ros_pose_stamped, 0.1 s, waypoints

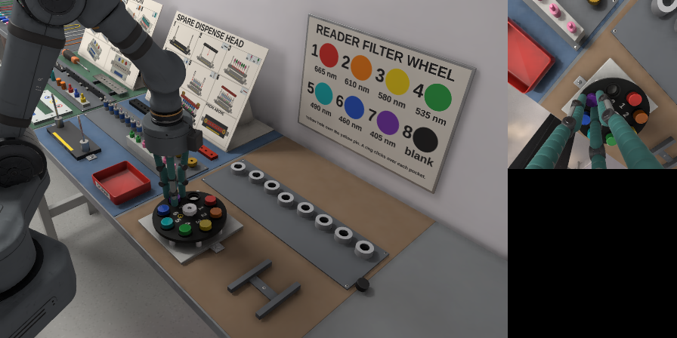R 444 -72 54, 1 0 -100, 90 -43 1, 23. Base. Camera -197 -570 705, 73 35 -59, 44 -90 3
pose: {position: {x: 0.4437, y: -0.0724, z: 0.0540}, orientation: {x: 0.845, y: 0.534, z: 0.004, w: 0.001}}
gripper: {position: 0.0234}
base: {forward: 0.0000, left: 0.0000, turn_left: 0.000}

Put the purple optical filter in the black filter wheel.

pose: {position: {x: 0.4435, y: -0.0722, z: 0.0531}, orientation: {x: 0.845, y: 0.534, z: 0.003, w: -0.001}}
gripper: {position: 0.0336}
base: {forward: 0.0001, left: 0.0001, turn_left: 0.000}
